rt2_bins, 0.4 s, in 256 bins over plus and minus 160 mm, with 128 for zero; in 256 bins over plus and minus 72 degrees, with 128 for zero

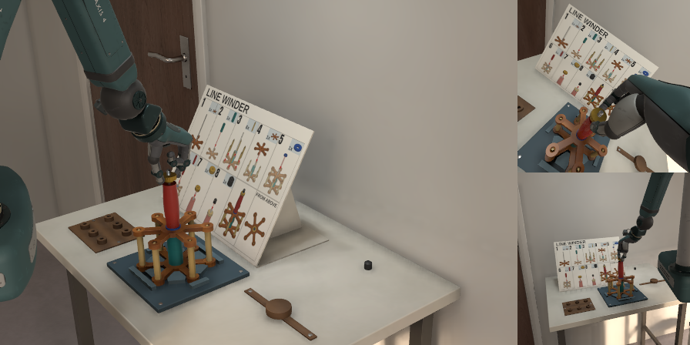R 410 317 976, -8 22 -97, 93 37 1, 12, tips 14 27 124, 15 67 125, 7 43 67. Camera 184 -971 1538, 28 87 -40, 95 -31 -3

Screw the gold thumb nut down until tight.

0 127 125 126 181 145 88 255 128 128 128 128 127 128 128 128 126
